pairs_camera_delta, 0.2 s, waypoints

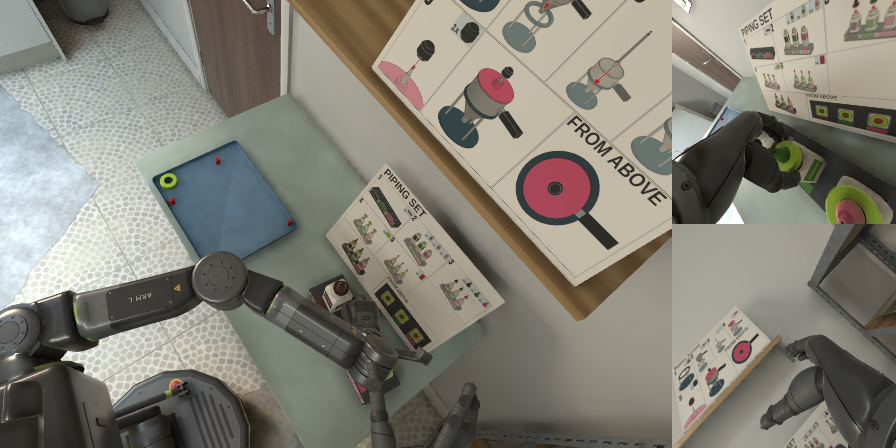R 104 195 496, 22 -91 35, 96 15 -22, 96, tips 15 -12 123, 21 106 124, 4 106 125, -13 107 122, -28 104 102. L 59 233 925, -12 43 89, -4 90 -44, 53, tips 15 -13 125, 23 -81 126, 6 -81 126, -10 -40 66, -21 -39 60. Base. Camera 1067, 13 -44 -89

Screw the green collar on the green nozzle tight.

R: rotation rx=+0.1 ry=+0.1 rz=+0.1 | L: position x=+0 y=+0 z=+0 rotation rx=+0.0 ry=-0.1 rz=+0.2 grip=-13 thumb thumb_x=+0 thumb_y=-6 thumb_z=+0 index index_x=+0 index_y=+7 index_z=+0 middle middle_x=+0 middle_y=+8 middle_z=+0 ring ring_x=+0 ring_y=-1 ring_z=-1 little little_x=+1 little_y=-1 little_z=+0 | base forward=+0 left=+0 turn_left=+0.0
